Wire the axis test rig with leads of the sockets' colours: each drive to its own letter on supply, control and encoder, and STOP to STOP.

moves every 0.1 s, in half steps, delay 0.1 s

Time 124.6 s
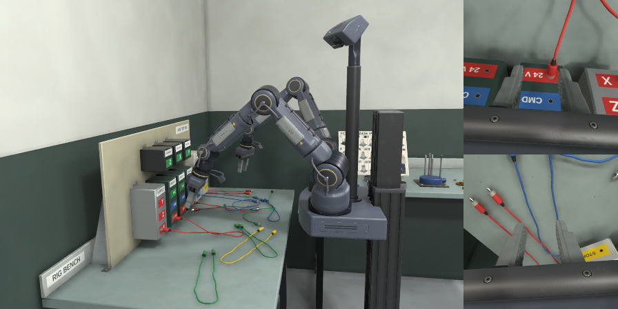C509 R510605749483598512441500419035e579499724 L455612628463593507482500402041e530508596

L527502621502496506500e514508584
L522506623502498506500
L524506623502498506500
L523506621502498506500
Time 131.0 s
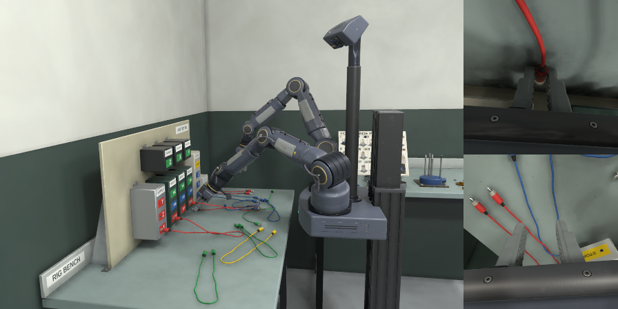C509 R510605749483598512441500419035e579499724 L452641701437577508487500401014e539550656

hold
hold
hold
hold
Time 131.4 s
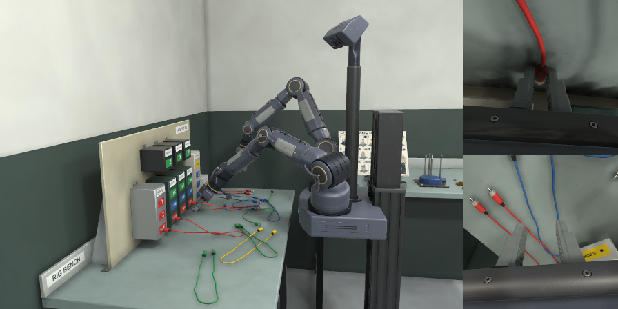C509 R510605749483598512441500419035e579499724 L452641701437577508487500401014e539550656

hold
hold
hold
hold
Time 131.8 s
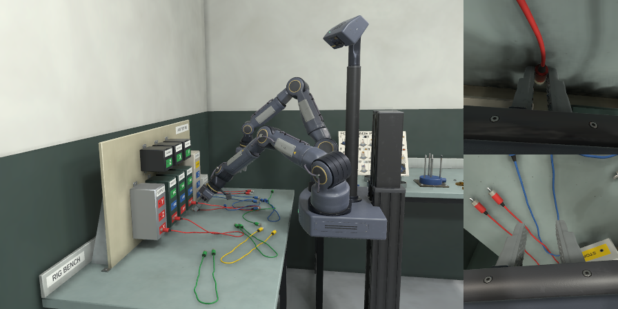C509 R510605749483598512441500419035e579499724 L452641701437577508487500401014e539550656

hold
hold
hold
hold
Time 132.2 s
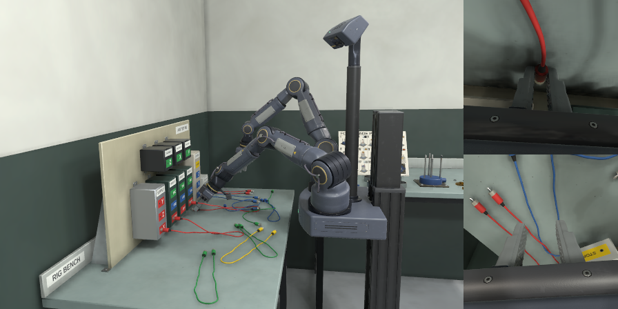C509 R510605749483598512441500419035e579499724 L452641701437577508487500401014e539550656

L528476489
L557452480
L573428465500502500500
L575418445
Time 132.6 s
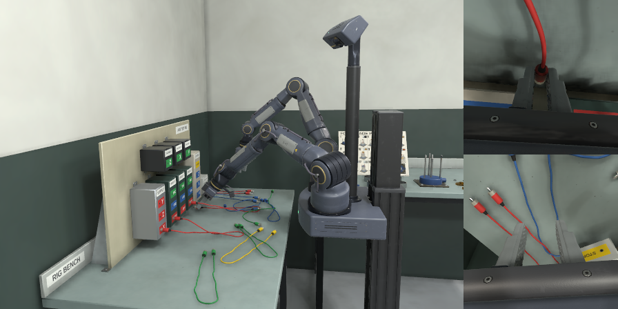C509 R510605749483598512441500419035e579499724 L457636699437577508487500401014e544542657

L564418423
L551424409499502498500
L533438391
L517452380
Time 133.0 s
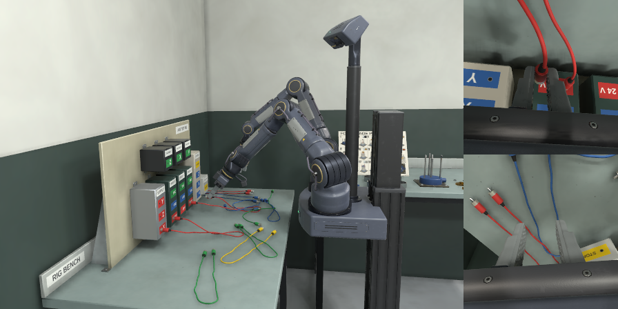C509 R510605749483598512441500419035e579499724 L472618682438578510485500401014e559515647

L502466374500502500500
L494474372
L489480371
L488482374
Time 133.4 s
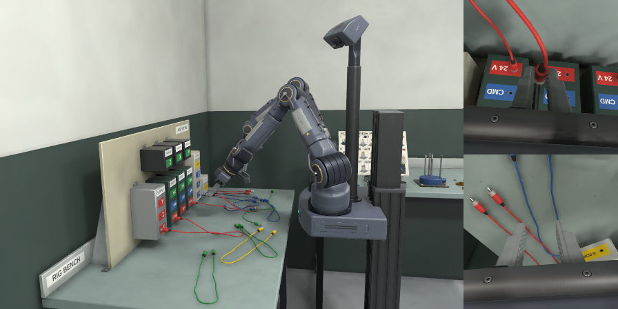C509 R510605749483598512441500419035e579499724 L472611658438578510484501401014e558507637

L489484369498502501500
L493486370
L502490372e479476425
L508494372500500500500e482480422
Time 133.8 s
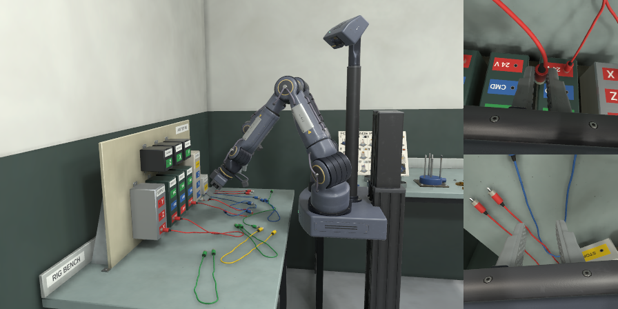C509 R510605749483598512441500419035e579499725 L470608630438578511483500401014e553500621

L502498374500502500500e476486415
L488504376e466496406
L457506394e453508397
L428508416500500500500e447522391
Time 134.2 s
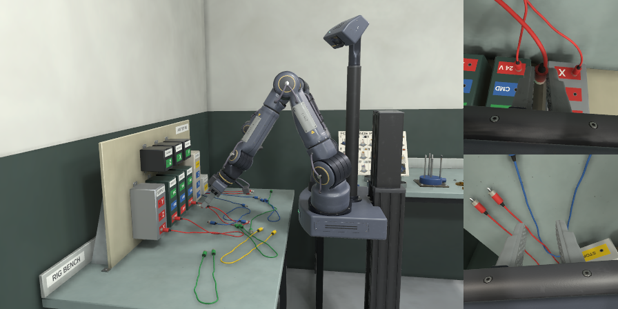C509 R510605749483598512441500419035e579499725 L469608601438578511482500402014e545497597

L413508437e445532412
L416510459e446538469
L424514484500502500500e447540517
L435516501e451540538
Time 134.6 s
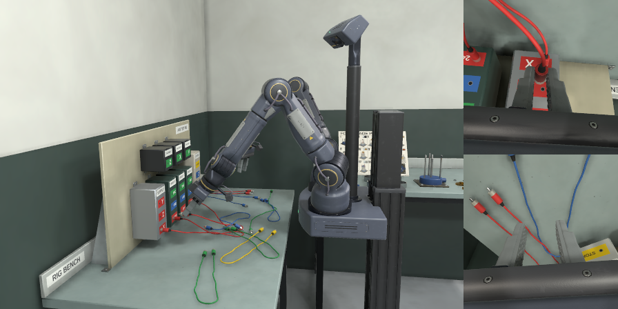C509 R510605749483598512441500419035e579499725 L450611589439578512482500402014e534505588

L462508506
L488502502
hold
hold
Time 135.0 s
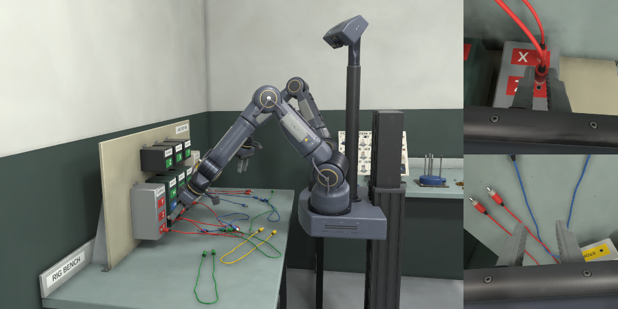C509 R510605749483598512441500419035e579499724 L443613590439578512481500402014e530508592

hold
hold
hold
L503500501
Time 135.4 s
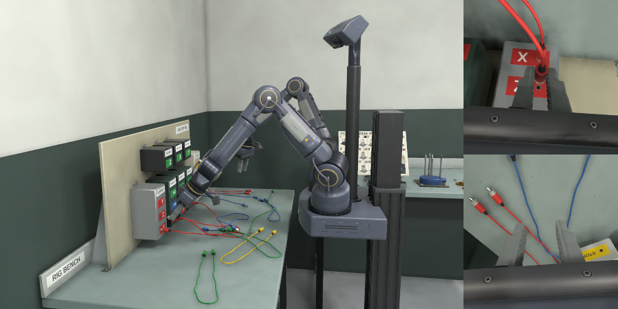C509 R510605749483598512441500419035e579499725 L443613590439578512481500402014e530508592

hold
hold
hold
hold
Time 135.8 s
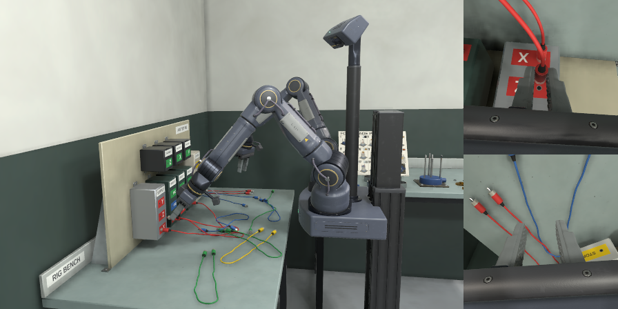C509 R510605749483598512441500419035e579499725 L443613590439578512481500402014e530508592

hold
hold
hold
hold
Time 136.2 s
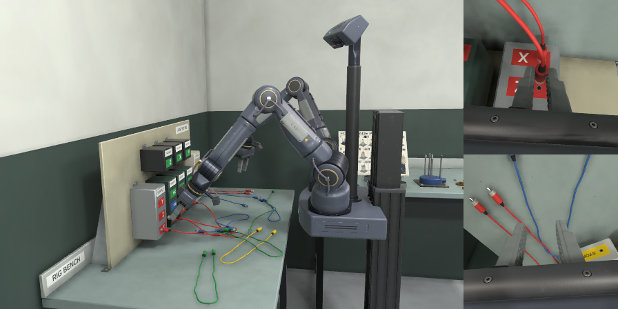C509 R510605749483598512441500419035e579499725 L443613590439578512481500402014e530508592

L487496500501500502500
L473494502501502502500
L472496505
L478496505
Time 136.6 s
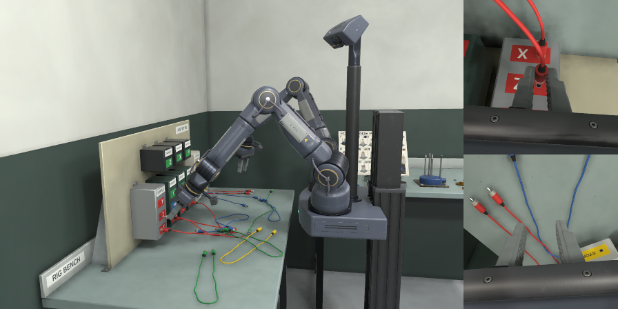C509 R510605749483598512441500419035e579499725 L439613591438578513480500402014e528510594

L480496504
L482498503
L478498505
L474498504
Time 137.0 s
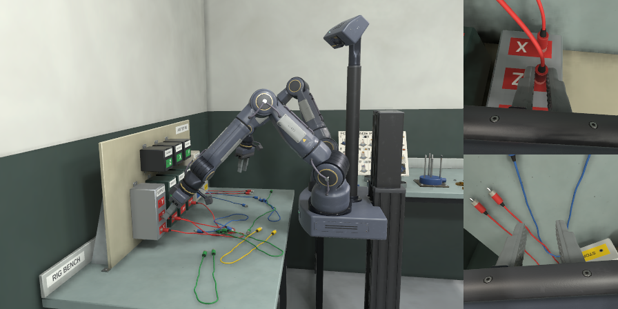C509 R510605749483598512441500419035e579499724 L436612591439578513480500402014e526512598

L474498504
L484498503
L494496500500500506500
L502496499
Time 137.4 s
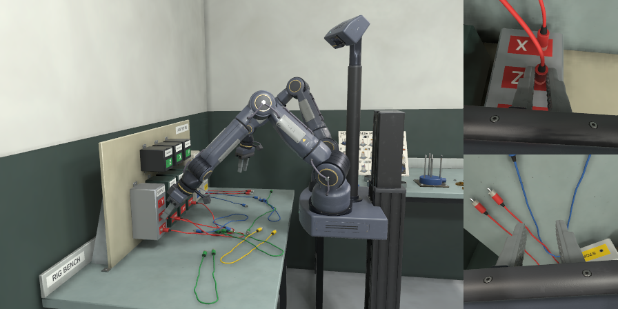C509 R510605749483598512441500419035e579499725 L435613591440579513480500402014e526513600

L504496499
hold
hold
hold
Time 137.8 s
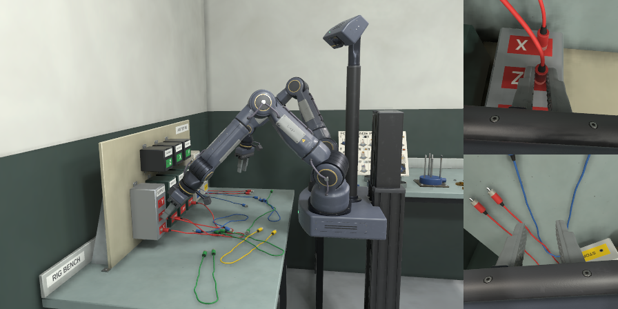C509 R509605749483598512441500419035e579499725 L435613591438578512480500402014e526512597

hold
hold
hold
hold
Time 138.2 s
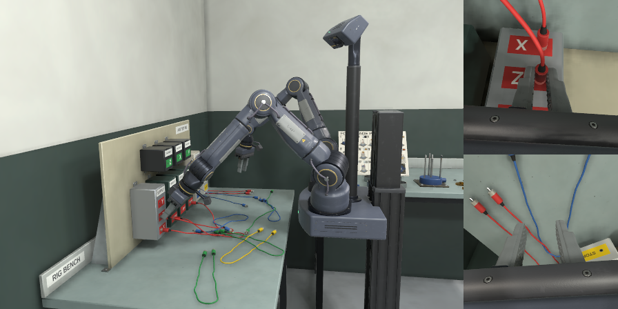C509 R510605749483598512441500419035e579499724 L435613591438577513480500402014e526512597

hold
hold
hold
hold
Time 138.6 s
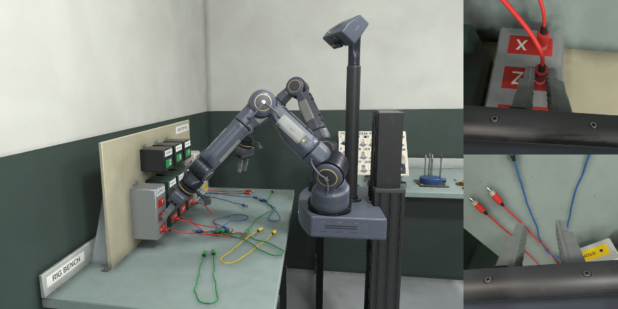C509 R510605749483598512441500419035e579499724 L435613591438577513480500402014e526512597

hold
hold
hold
hold
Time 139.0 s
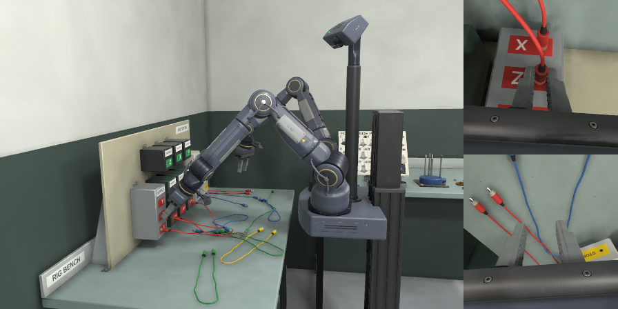C509 R510605749483598512441500419035e579499724 L435613591438577513480500402014e526512597

hold
hold
hold
hold
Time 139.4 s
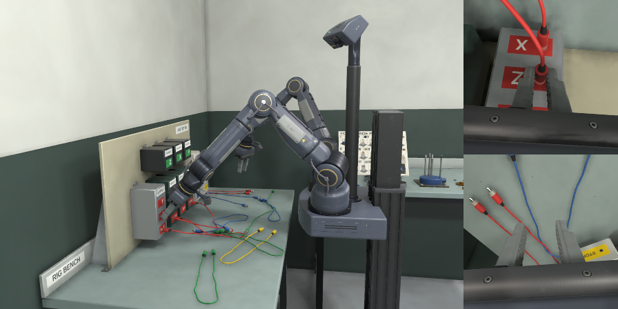C509 R510605749483598512441500419035e579499724 L435613591438577513480500402014e526512597

hold
hold
hold
hold
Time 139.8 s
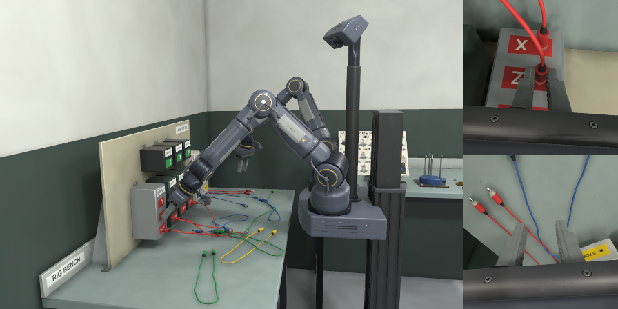C509 R510605749483598512441500419035e579499724 L435613591438577513480500402014e526512597

hold
hold
hold
L502496499500500500520
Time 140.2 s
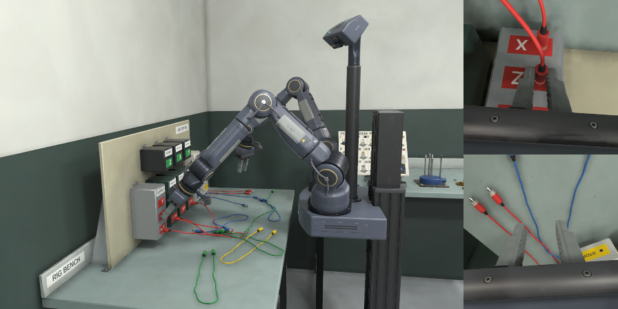C509 R510605749483598512441500419035e579499724 L435613591438577513480500402014e526512597

hold
hold
hold
hold
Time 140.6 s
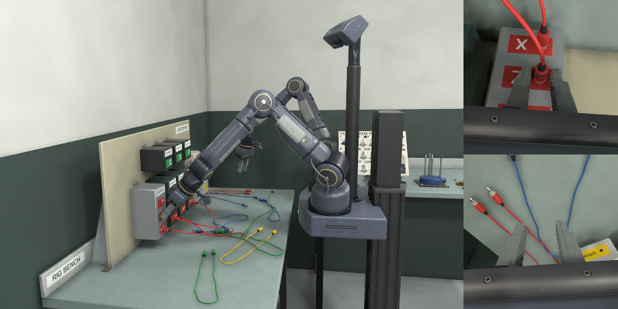C509 R510605749483598512441500419035e579499724 L435612591438577513480500402034e526512597

hold
L504498499
L522478497
L544452499500502500500
L556458533500508500500
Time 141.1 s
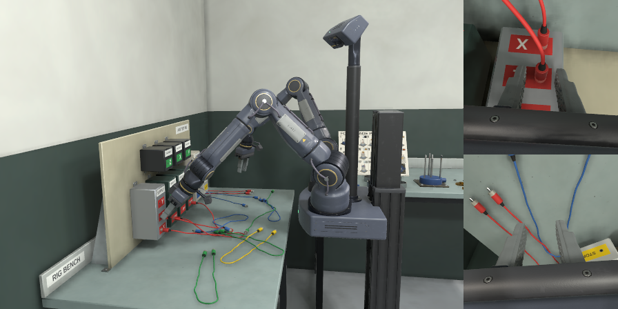C509 R509605749483598512441500419035e579499725 L438609591438577513480500402034e531507597

L556486573500512500500
L549508577500510500500
L542514554500508500500
L536518535500506500500e503496457
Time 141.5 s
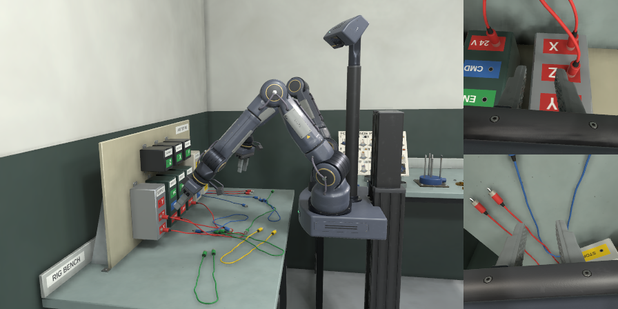C509 R510605749483598512441500419035e579499725 L449607604439577517473500404034e537502595

L535518533500506500500e502498487
L537518532e505500544
L562524544500506500500e517498593
L593530549500508500500e531500614
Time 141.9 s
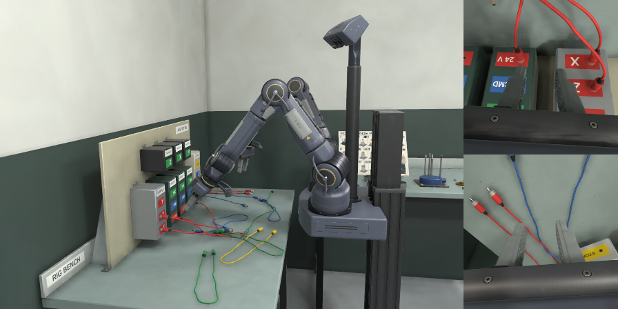C509 R510605749483598512441500419035e579499724 L457611612440578519470500405034e539502602

L591540549500508500500e527514619
L565554547500508500500e505540611
L529566539500506500500
L492564528
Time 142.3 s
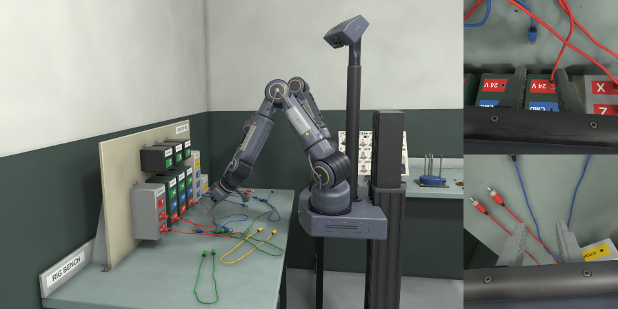C509 R510605749483598512441500419035e579499725 L473619621441578522464500407034e543505621

L479544515502502499500
L490520503
hold
hold
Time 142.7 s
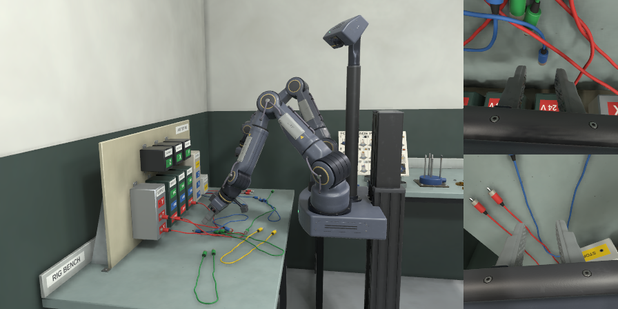C509 R509605749483598512441500419035e579499725 L471629625442578524462500407034e537514629

hold
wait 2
L499498498
hold
hold
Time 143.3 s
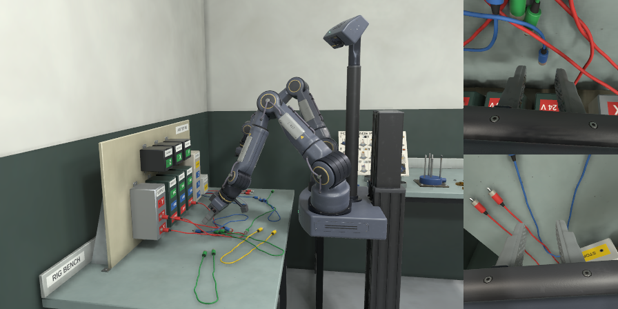C509 R510605749483598512441500419035e579499725 L471629625442578524462500407034e537514629

L500502500499500498500
L489518504496498487500
L476532505491498478500
L470536503492498482500
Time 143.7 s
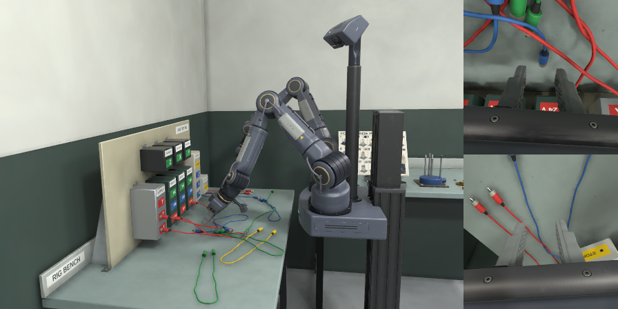C509 R510605749483598512441500419035e579499725 L469632626447582522463501407034e533514622

L471534503495498489500
L481532506
L485528507499500498500
L492518502
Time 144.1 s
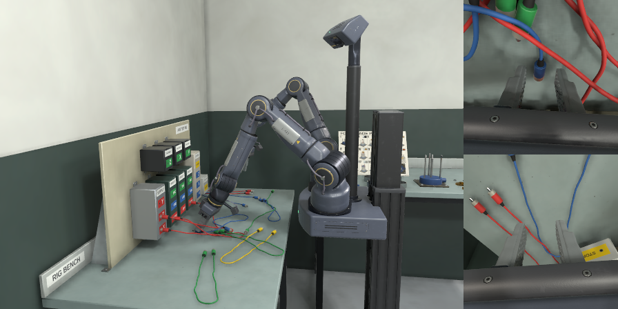C509 R510605749483598512441500419035e579499725 L463639627453586518464500407034e527518617

hold
L502498499
L502498499500500500466
L502498499
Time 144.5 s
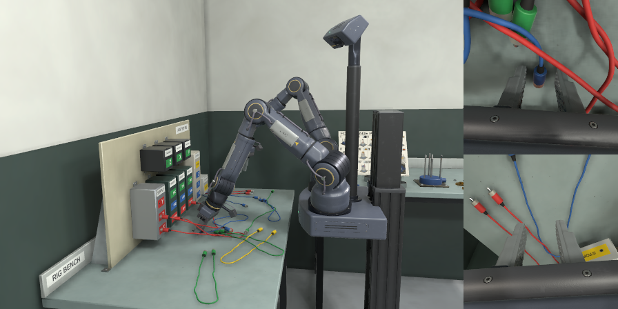C509 R510605749483598512441500419035e579499725 L462641628453586518464500407034e525520617

hold
hold
hold
hold
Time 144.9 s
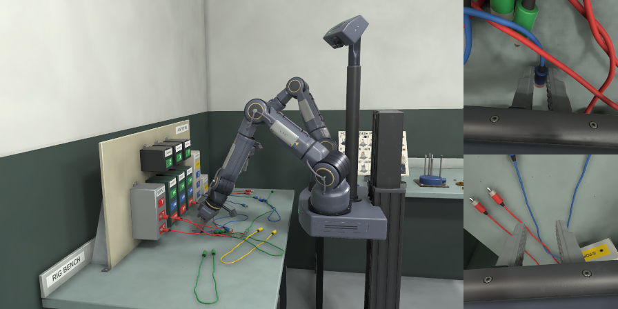C509 R510605749483598512441500419035e579499725 L462641628453587518464500407013e525520617

hold
hold
L501464497
L503428495500496500500
L503398484500490500500
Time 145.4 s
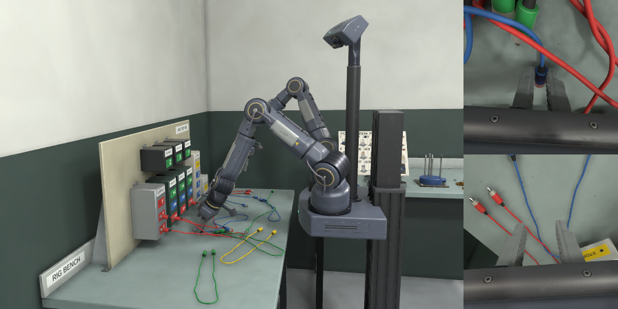C509 R510605749483598512441500419035e579499725 L462636628453587518464500407013e527514608

L500388473500486500500e533448349
L484400467501484502500e528470382
L465424469500482500500
L450466486500486500500
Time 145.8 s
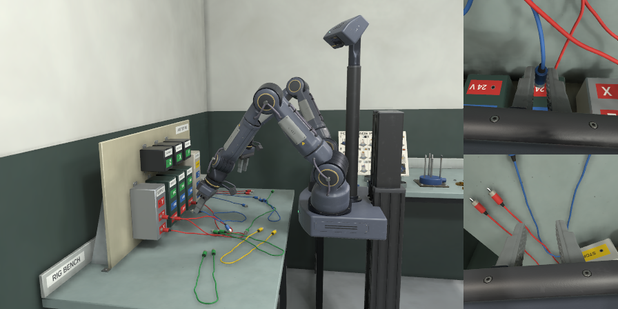C509 R510605749483598512441500419035e579499725 L461616623451586513473500404013e532506587

L444496501500492500500
L464506505
hold
hold
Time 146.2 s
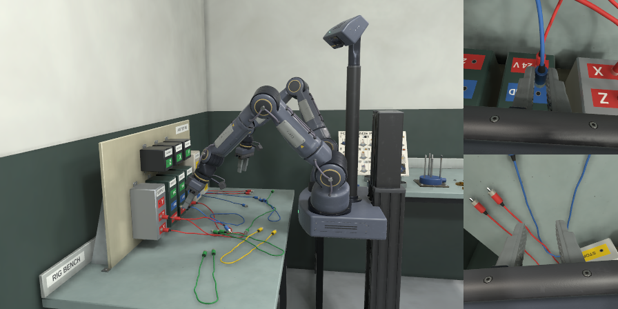C509 R509605749483598512441500419035e579499725 L451613622451587510480500402013e529510583

L502498499
hold
hold
hold
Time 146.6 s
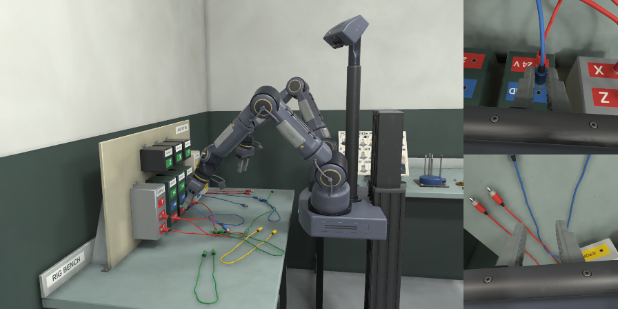C509 R510605749483598512441500419035e579499725 L451613622451587510480500402013e528510583

hold
hold
L485498500
L470498503
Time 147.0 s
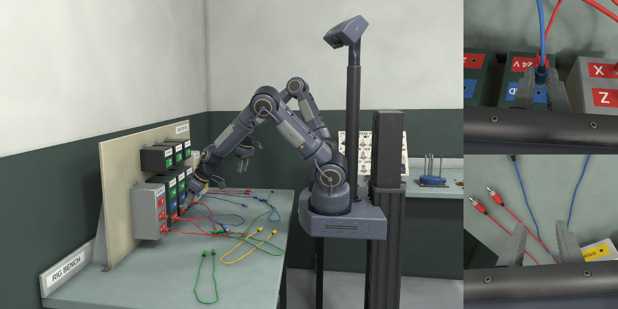C509 R510605749483598512441500419035e579499724 L450613622451586510480500402013e528510583

L470500505
L478498505
L482498503
L482498502
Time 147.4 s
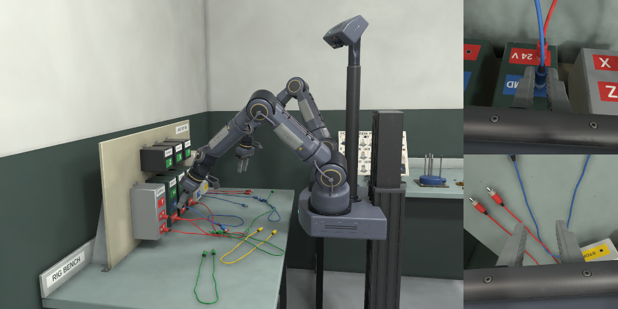C509 R510605749483598512441500419035e579499725 L445613623451587510480500402013e525513583

L476498503
L472498505
L472498505
L484496501
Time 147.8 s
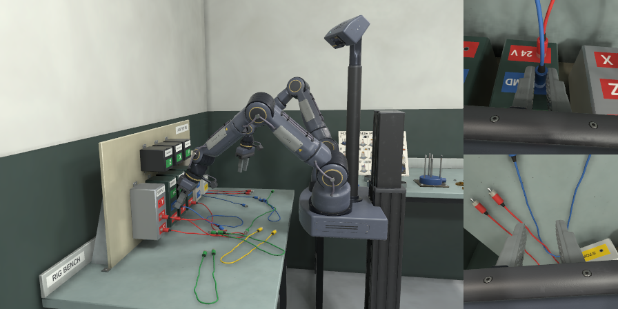C509 R510605749483598512441500419035e579499725 L442613623453588509480500402013e523516583

L492496500
L499496498
L501496497502500506500
L502496499
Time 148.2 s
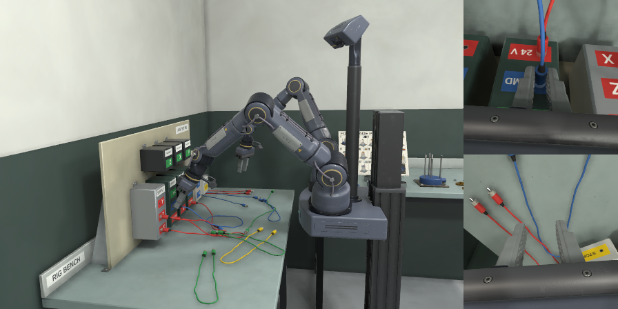C509 R509605749483598512441500419035e579499725 L442613623452587510480500402013e524515583

hold
hold
hold
hold
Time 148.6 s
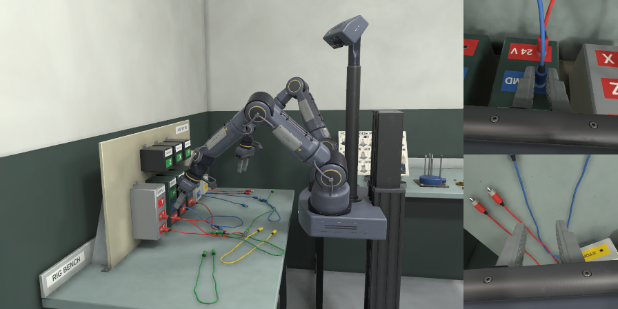C509 R510605749483598512441500419035e579499725 L442613623451587510480500402013e524515583

hold
hold
hold
hold
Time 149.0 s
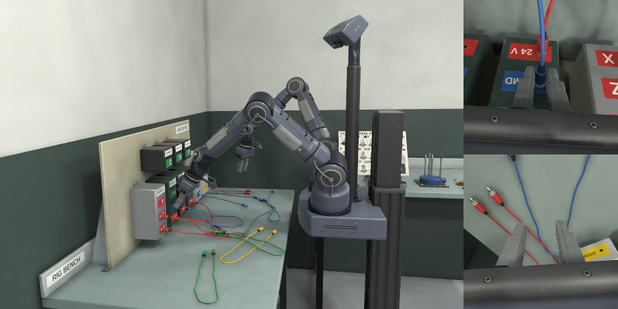C509 R510605749483598512441500419035e579499724 L442613623451587510480500402013e524515583

hold
hold
hold
hold
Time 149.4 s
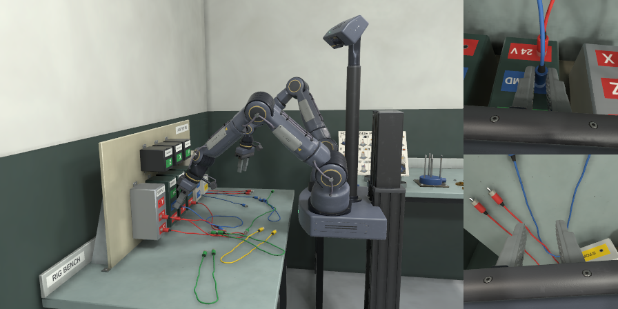C509 R510605749483598512441500419035e579499724 L442613623451587510480500402013e524515583

hold
hold
hold
hold
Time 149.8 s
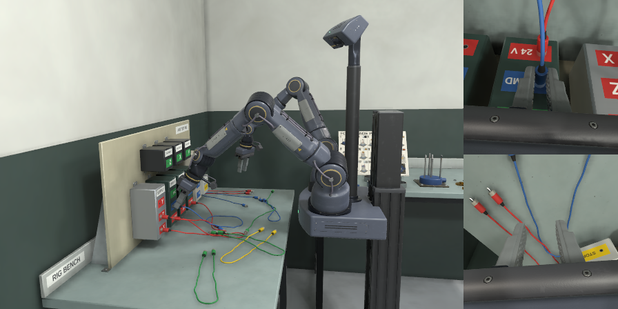C509 R510605749483598512441500419035e579499724 L442613623451587510480500402013e524515583

hold
hold
hold
hold
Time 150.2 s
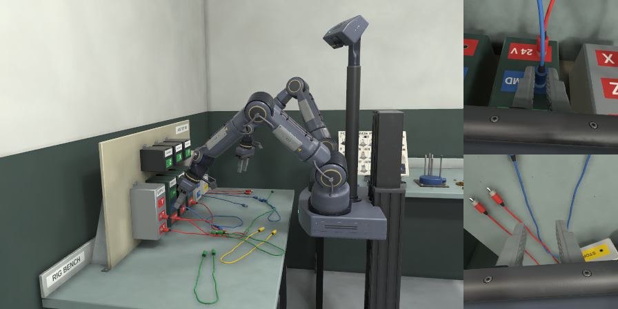C509 R510605749483598512441500419035e579499724 L442613623451587510480500402013e524515583

L501496497500500500521
hold
hold
hold
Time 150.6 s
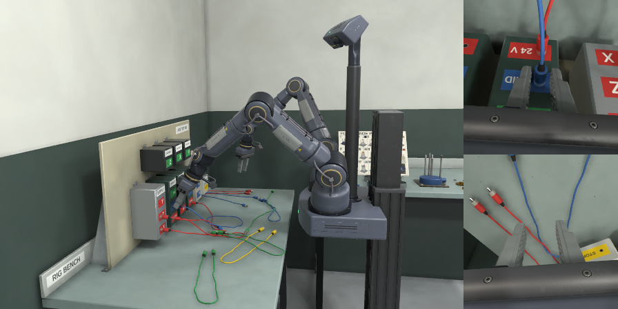C509 R510605749483598512441500419035e579499724 L442613623451587510480500402029e524515583

hold
hold
R498498488500502500484 L514490498
R490500468500506500500 L537468493499498498500
R481502439500508500500 L561448479499494496500
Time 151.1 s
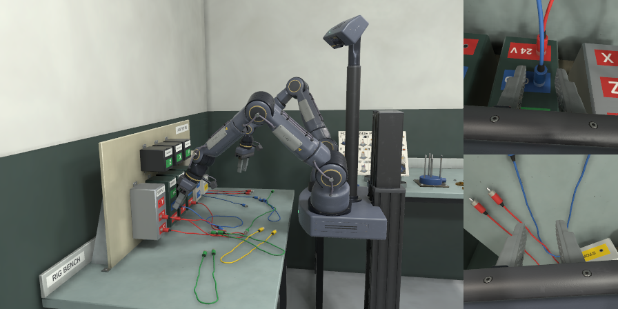C509 R509605749483598512441500420035e579499724 L443612623451587510480500402034e525514583

R472504410500512500500e470500472 L577436457500490494500
R465504389500516500500e461502462 L576444428499486490500
R461504382500516500500 L558472396498482486500
R461506380500516500500 L539498377499478484500
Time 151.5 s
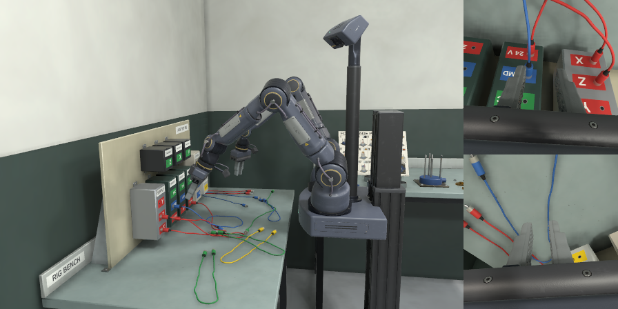C509 R503606731484598513434500425019e573498718 L457600614454589506487500401034e538503576

R457508377500518500500 L532510367501476483500
R461506382501518502500 L528512370501478483500
R461506380501516502500 L528512368501476483500
R461506382500516500500 L527510372499476484500
